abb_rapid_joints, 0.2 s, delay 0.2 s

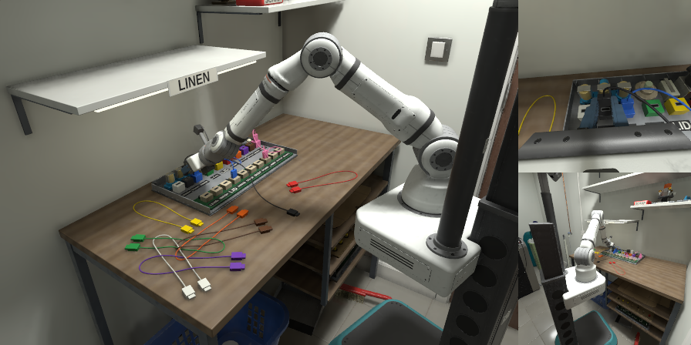R joints -42 47 93 -117 24 -45, 673 439 79, 79 22 -58, 27 -96 1, 21. Torso joints 471. Base. Camera -374 918 651, 71 -53 -47, -61 -79 -4
MoveAbsJ [-41.8,47.0,92.8,-117.0,24.0,-45.5], vmax, fine, tool0;
g_MoveTo 20.6;
Set_torso [471.2];
Set_base [0.0,0.0,0.0];

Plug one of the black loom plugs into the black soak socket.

MoveAbsJ [-41.8,48.5,93.0,-120.2,24.8,-41.8], vmax, fine, tool0;
g_MoveTo 0.0;
